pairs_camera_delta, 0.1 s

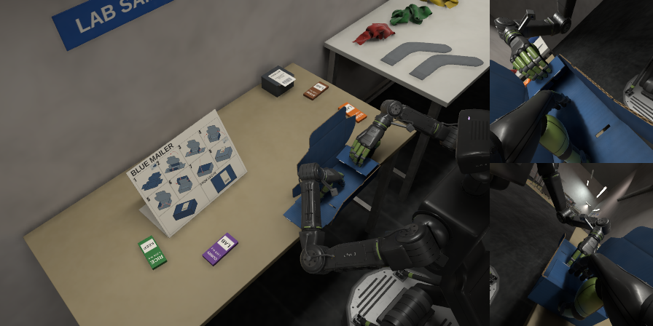R 469 -11 1642, -16 79 59, -69 33 -64, 59, tips 15 11 124, 21 84 126, 4 87 126, -12 83 122, -27 85 109. L 334 112 1622, 9 63 77, -79 51 -33, 96, tips 15 12 122, 21 -106 124, 4 -106 125, -13 -107 121, -28 -105 102. Base. Camera 2186, -7 -65 -76

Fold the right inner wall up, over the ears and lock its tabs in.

R: position x=-5 y=+7 z=+9 rotation rx=+6.7 ry=+4.7 rz=-4.7 grip=-2 thumb thumb_x=+0 thumb_y=+0 thumb_z=+0 index index_x=+0 index_y=-1 index_z=-1 middle middle_x=+0 middle_y=-3 middle_z=+0 ring ring_x=+0 ring_y=+0 ring_z=+0 little little_x=+0 little_y=+0 little_z=+0 | L: position x=+0 y=+10 z=+9 rotation rx=-0.8 ry=-0.2 rz=-0.5 grip=-7 thumb thumb_x=+2 thumb_y=-4 thumb_z=+1 index index_x=+0 index_y=+0 index_z=+0 middle middle_x=-2 middle_y=+4 middle_z=+2 ring ring_x=+0 ring_y=+0 ring_z=+0 little little_x=-1 little_y=-1 little_z=+0 | base forward=+0 left=+0 turn_left=+0.0
